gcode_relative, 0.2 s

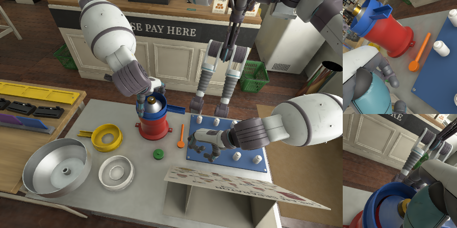R 576 -232 181, -1 -2 -100, -99 10 1, 119, tips 22 -16 151, 30 132 152, 6 131 155. L 676 35 81, 25 -7 -96, 28 96 0, 16, tips 24 -33 133, 26 -83 135, 8 -54 93. Camera 1017 26 712, -60 -22 -77, -37 93 3

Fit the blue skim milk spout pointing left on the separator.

T1 G91 G1 X0.1 Y-0.4 Z-4.7 A0.0 B0.0 C0.0 S112.4
T2 G91 G1 X0.1 Y-0.1 Z0.0 A0.0 B0.0 C0.0 S16.1
